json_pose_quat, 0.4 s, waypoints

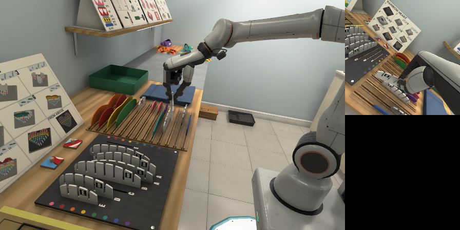R 564 -112 985, 8 1 -100, 98 20 8, 0, tips 21 56 176, 23 76 178, 9 64 89, -14 60 80, -31 60 73. Base. Camera 407 641 1302, 17 -87 -46, -96 -25 12
{"arm": {"position": [0.564, -0.112, 0.985], "rotation": [0.025, 0.630, 0.775, 0.030], "gripper": 0.000, "thumb": [0.021, 0.056, 0.176], "index": [0.023, 0.076, 0.178], "middle": [0.009, 0.064, 0.089], "ring": [-0.014, 0.060, 0.080], "little": [-0.031, 0.060, 0.073]}, "base": [0.000, 0.000, 0.000]}

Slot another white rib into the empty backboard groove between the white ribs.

{"arm": {"position": [0.588, -0.027, 0.987], "rotation": [0.017, 0.510, 0.859, 0.034], "thumb": [0.023, 0.069, 0.171], "index": [0.025, 0.062, 0.173], "ring": [-0.015, 0.061, 0.080], "little": [-0.030, 0.059, 0.073]}}
